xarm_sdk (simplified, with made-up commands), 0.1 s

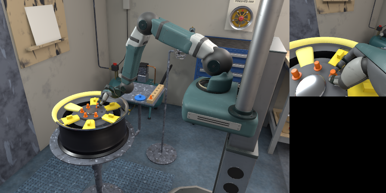R 681 -40 60, 48 44 -76, 67 -74 0, 3, tips 16 33 124, 16 57 126, 7 44 65. Base. Camera 1 873 698, 34 -82 -46, -92 -40 2
arm.set_servo_cartesian([680.9, -39.5, 60.3, -179.8, -40.6, 42.0])
arm.set_gripper_position(29)
arm.move_thumb(15.6, 32.7, 124.0)
arm.move_index(16.3, 57.5, 125.7)
arm.move_middle(6.8, 44.4, 64.7)
base.move(0.0, 0.0, 0.0)

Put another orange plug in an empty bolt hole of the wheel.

arm.set_servo_cartesian([680.7, -39.7, 58.4, -179.9, -40.7, 42.0])
arm.set_gripper_position(0)
arm.move_thumb(16.2, 37.4, 122.8)
arm.move_index(17.0, 51.8, 123.3)
arm.move_middle(6.8, 44.4, 64.3)
